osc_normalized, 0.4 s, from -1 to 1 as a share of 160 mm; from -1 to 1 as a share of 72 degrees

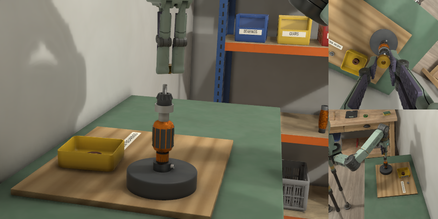R 668 -50 1052, -1 0 -100, -52 85 0, 24. Camera 502 691 1160, 21 -95 -24, -97 -23 3

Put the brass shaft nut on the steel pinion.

[0.008, 0.014, -0.046, 0.004, -0.002, 0.006, 0.68]
